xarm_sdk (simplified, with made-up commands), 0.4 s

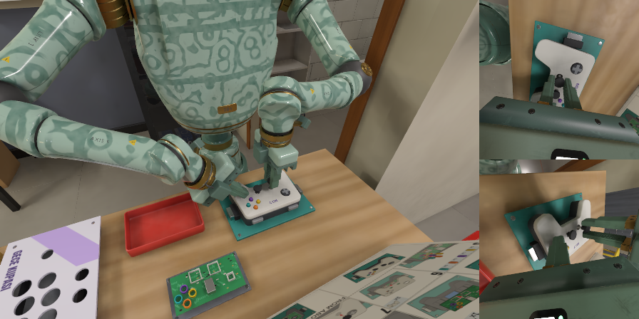R 388 -55 881, 0 68 -73, -1 73 68, 0. L 389 22 896, 0 0 -100, 100 0 0, 18. Base. Camera 730 -198 1302, -71 28 -65, 39 92 -2
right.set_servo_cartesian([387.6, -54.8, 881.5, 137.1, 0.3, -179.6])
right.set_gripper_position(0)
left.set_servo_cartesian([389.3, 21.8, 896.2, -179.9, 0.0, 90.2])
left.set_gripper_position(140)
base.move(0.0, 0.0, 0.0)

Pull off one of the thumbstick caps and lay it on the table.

right.set_servo_cartesian([388.0, -54.8, 877.1, 137.5, 0.2, -179.7])
right.set_gripper_position(6)
left.set_servo_cartesian([408.3, 50.8, 913.3, -179.9, 0.1, 90.4])
left.set_gripper_position(1)
